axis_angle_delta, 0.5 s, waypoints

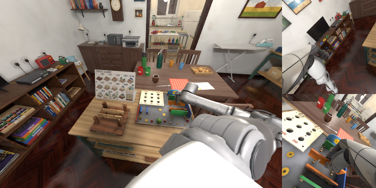R 323 -676 108, -8 8 -99, 68 -72 -11, 2, tips 17 41 134, 26 59 135, 6 59 135, -11 41 66. L 352 418 493, -1 0 -100, -97 -26 0, 104, tips 9 10 133, 25 -112 135, 6 -113 135, -11 -113 131. Base. Head -42 42. Camera 113 -57 719, 55 -50 -67, -67 -74 0

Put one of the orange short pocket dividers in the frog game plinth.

right position: 10.1 14.4 6.1; rotation: -0.01 -0.04 1.00 27.3; gripper: 0.0; thumb: 0.1 1.2 -0.4; index: -0.2 -0.7 -0.3; middle: 0.0 -0.6 -0.3; ring: 0.0 0.1 -0.1
left position: 0.1 0.1 0.0; rotation: -0.99 0.10 -0.03 0.1
base: 0.0 0.0 0.0
